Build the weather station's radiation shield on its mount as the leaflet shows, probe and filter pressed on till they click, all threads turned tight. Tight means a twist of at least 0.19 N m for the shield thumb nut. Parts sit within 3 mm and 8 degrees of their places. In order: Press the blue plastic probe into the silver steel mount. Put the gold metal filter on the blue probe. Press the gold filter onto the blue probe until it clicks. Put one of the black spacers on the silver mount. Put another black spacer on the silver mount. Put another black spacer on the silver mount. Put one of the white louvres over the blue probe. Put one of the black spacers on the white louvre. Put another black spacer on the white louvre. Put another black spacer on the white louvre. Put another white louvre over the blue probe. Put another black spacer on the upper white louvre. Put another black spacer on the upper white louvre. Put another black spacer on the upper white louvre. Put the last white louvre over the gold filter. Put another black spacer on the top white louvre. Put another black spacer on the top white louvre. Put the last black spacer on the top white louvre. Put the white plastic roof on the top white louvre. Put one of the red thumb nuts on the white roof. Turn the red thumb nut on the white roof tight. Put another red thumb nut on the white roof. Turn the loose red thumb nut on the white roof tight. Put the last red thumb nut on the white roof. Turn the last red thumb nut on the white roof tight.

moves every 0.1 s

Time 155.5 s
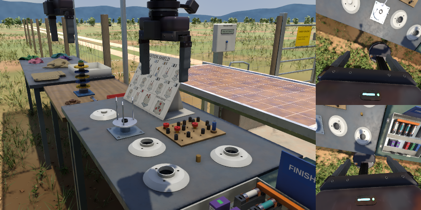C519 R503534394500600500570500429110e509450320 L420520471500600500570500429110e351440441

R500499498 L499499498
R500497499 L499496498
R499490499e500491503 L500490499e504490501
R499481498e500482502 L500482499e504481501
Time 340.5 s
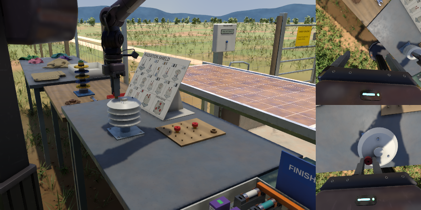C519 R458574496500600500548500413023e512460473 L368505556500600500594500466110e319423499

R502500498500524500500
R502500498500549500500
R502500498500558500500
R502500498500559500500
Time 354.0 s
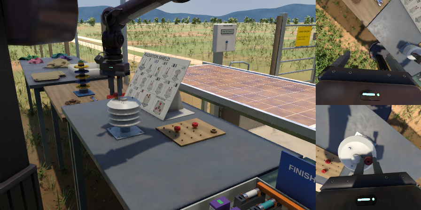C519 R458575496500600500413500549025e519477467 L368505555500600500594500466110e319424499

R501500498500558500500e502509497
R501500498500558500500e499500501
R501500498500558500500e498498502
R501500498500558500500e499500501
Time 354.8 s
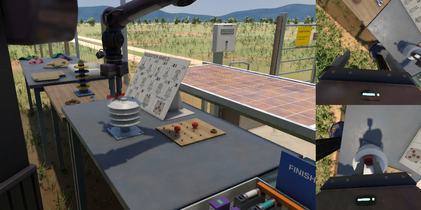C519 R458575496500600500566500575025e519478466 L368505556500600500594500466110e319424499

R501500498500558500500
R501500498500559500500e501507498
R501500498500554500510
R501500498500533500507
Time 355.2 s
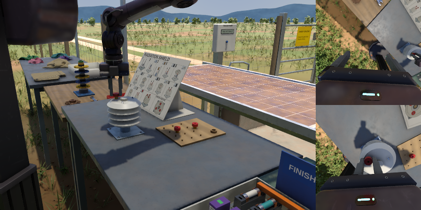C519 R458575496500600500600500498025e520481466 L368505556500600500594500466110e319424499

R501500498500512500500
hold
hold
hold
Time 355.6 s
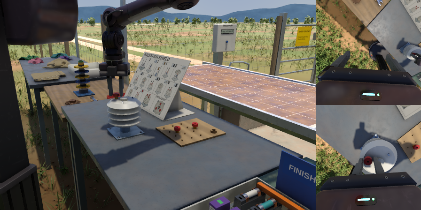C519 R458575496500600500599500487032e520481465 L368505555500600500594500466110e319424499

R500499499500495500500
R500499499500475500500
R500499499500453500500
R500499499501444500500e498488504
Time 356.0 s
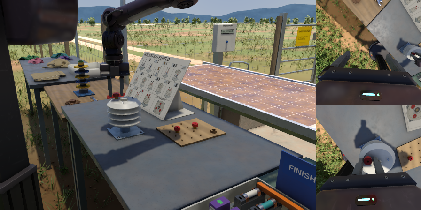C519 R458575496500600500597500525032e520480466 L368505555500600500594500466110e319424499

R500499499501442500500
R500500499500442500500
R500500499500442500500e496488505
R500499499500442500500
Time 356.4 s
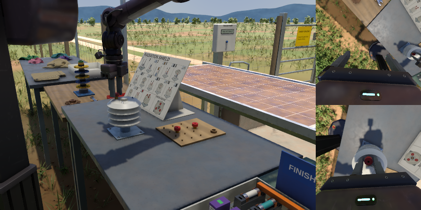C519 R458575496500600500542500591032e518475468 L368505555500600500594500466110e319424499

R500499499500442500500
R501500499500442500500
R501499499500442500500e495487505
R500499498500442500500
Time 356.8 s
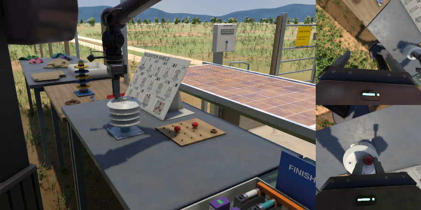C519 R458575496500600500456500590032e517470470 L368505555500600500594500466110e319424499

R500499498500442500500
R500499499500442500500e492486506
R500500499500442500500
R500500499500442500500
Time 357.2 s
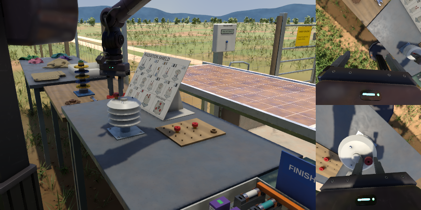C519 R458575496500600500402501522032e514464472 L368505555500600500594500466110e319424499

R501499498500442501500e499497500
R501499498500442501500
R501500498500442500500e501501500
R501499499501442500500
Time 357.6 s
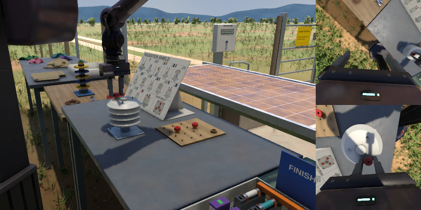C519 R458575496500600500422500438032e513462472 L368505555500600500594500466110e319424499

R500500499500442500500e501502500
R500500499500442500500
R500500498500443500500e502502499
R500499498500442500500
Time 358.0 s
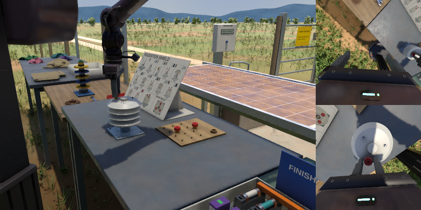C519 R458575496500600500499500400032e513462472 L368505556500600500594500466110e319424499

R501499498500446500468
R501499499500466500500
hold
hold
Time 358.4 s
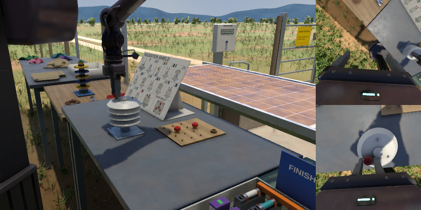C519 R458575496500600500549500413030e512460473 L368505555500600500594500466110e319424499

hold
R501500498500500500500
hold
hold
R501500498500524500500
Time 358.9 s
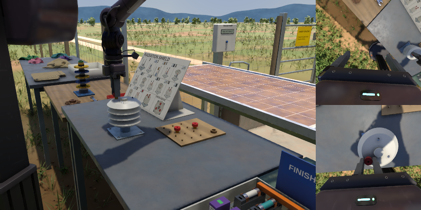C519 R458575496500600500544500410025e512460473 L368505555500600500594500466110e319424499

R501500498500548500500
R501500498500555500500
R501500498500556500500
R501500498500556500500
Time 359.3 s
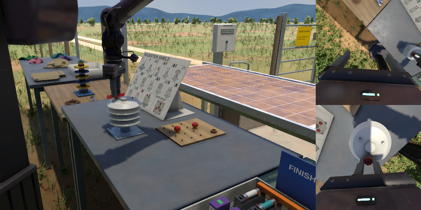C519 R458575496500600500462500407025e515466471 L368505556500600500594500466110e319424499

R501500498500556500500
R501500498500556500500e504511497 Le504500503
R501500498500556500500
R501500498500557500500
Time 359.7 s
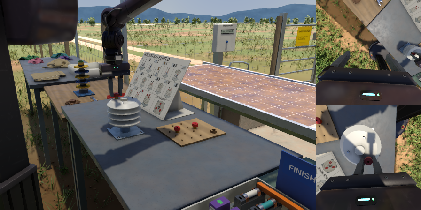C519 R458575496500600500405500468025e517471469 L368505556500600500594500466110e319424499

R501500498500557500500
R501500498500556500500e503509497
R501500498500556500500
R501500498500556500500
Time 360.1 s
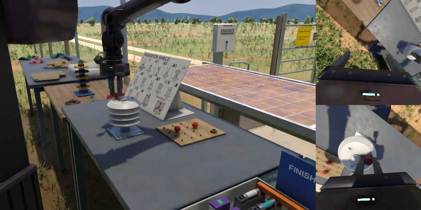C519 R458575496500600500414500551025e519476467 L368505556500600500594500466110e319423499

R501500498500556500500
R501500498500556500500e501500500
R501500498500556500500e499497502
R501500498500557500500
